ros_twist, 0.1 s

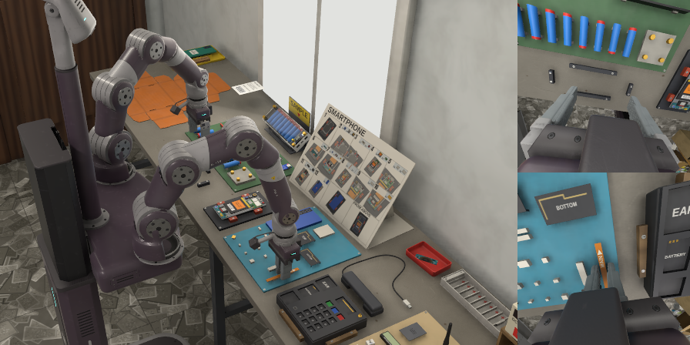R 396 -262 16, 0 0 -100, 1 -100 0, 16. L 407 348 135, 0 0 -100, 0 -100 0, 94. Base. Camera -323 -1472 1354, 38 72 -58, 89 -46 0

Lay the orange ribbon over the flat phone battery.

right_twist: {linear: {x: -0.004, y: -0.002, z: 0.001}, angular: {x: 0.00, y: 0.00, z: 0.00}}
right_gripper: {position: 0.000}
left_twist: {linear: {x: 0.000, y: 0.000, z: 0.000}, angular: {x: 0.00, y: 0.00, z: 0.00}}
left_gripper: {position: 0.094}
cmd_vel: {linear: {x: 0.000, y: 0.000}, angular: {z: 0.00}}
